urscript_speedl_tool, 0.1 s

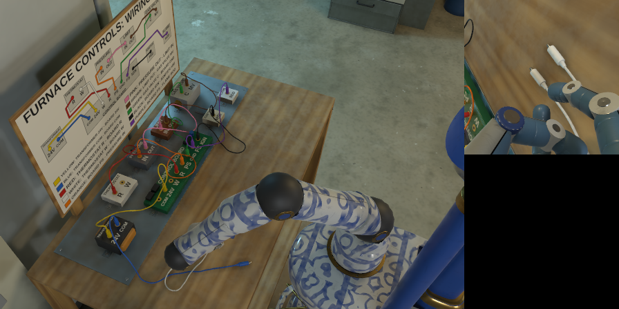R -46 1168 678, 30 67 68, -28 74 -61, 24, tips 0 29 102, 14 8 147, -13 8 147. Base. Camera 2071, 1 77 63, 100 -1 0

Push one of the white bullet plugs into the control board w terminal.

speedl(in_tool([0.016, 0.033, 0.049, 0.06, 0.12, -0.02]), a=5)
rq_move(212)
set_thumb([0.000, 0.000, 0.000])
set_index([0.000, 0.000, 0.000])
set_middle([0.000, 0.000, 0.000])
set_base([0.000, 0.000, 0.00])
